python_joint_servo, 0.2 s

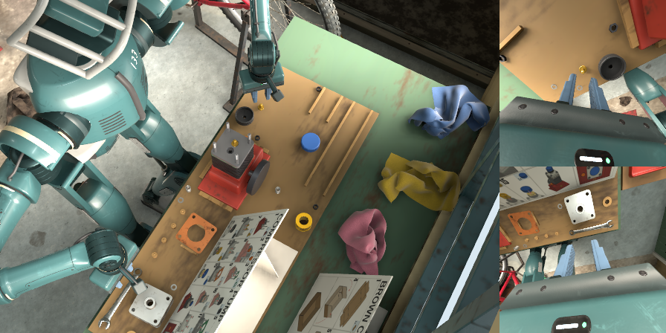R joints 93 86 -83 133 -82 97 -131, 303 -329 217, -1 0 -100, -2 -100 0, 32. L joints 98 74 -120 130 77 -72 12, 318 293 78, -1 0 -100, -72 -69 0, 25. Torso joints 386. Base. Camera 750 -527 1696, -20 35 -91, 87 48 -1
right.servo_j([1.629, 1.504, -1.455, 2.329, -1.438, 1.697, -2.289])
right.gripper.move(0.032)
left.servo_j([1.707, 1.292, -2.095, 2.274, 1.343, -1.253, 0.203])
left.gripper.move(0.025)
torso.move(0.386)
base.move(0.000, 0.000, 0.000)

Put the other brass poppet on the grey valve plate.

right.servo_j([1.629, 1.503, -1.455, 2.328, -1.438, 1.697, -2.289])
left.servo_j([1.677, 1.276, -2.103, 2.258, 1.317, -1.225, 0.212])
